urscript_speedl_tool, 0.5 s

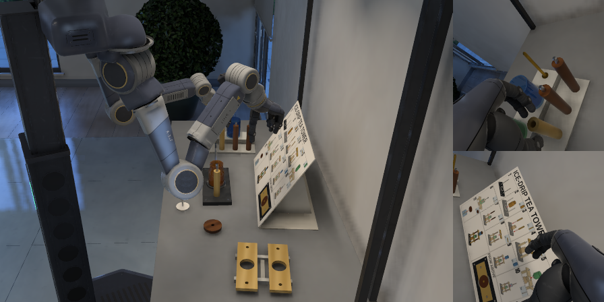R 121 626 1189, 0 100 0, 73 0 69, 77, tips 15 1 125, 24 92 126, 6 92 126, -10 40 66, -21 39 60. L -3 823 1620, 0 100 0, -60 0 -80, 35, tips 15 -22 125, 24 -72 125, 6 -72 126, -10 -41 66, -21 -39 60. Base. Camera 939, 1 50 87, 100 -2 0

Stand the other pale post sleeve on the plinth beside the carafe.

speedl(in_tool([0.000, 0.000, 0.000, 0.00, 0.00, 0.00]), a=5) # right
rq_move(53) # right
set_thumb([0.000, 0.000, 0.000]) # right
set_index([0.000, 0.000, 0.000]) # right
set_middle([0.000, 0.000, 0.000]) # right
set_ring([0.000, 0.000, 0.000]) # right
set_little([0.000, 0.000, 0.000]) # right
speedl(in_tool([-0.001, 0.001, 0.045, 0.00, 0.00, 0.00]), a=5) # left
rq_move(163) # left
set_thumb([0.000, 0.000, 0.000]) # left
set_index([0.000, 0.000, 0.000]) # left
set_middle([0.000, 0.000, 0.000]) # left
set_ring([0.000, 0.000, 0.000]) # left
set_little([0.000, 0.000, 0.000]) # left
set_base([0.000, 0.000, 0.000])
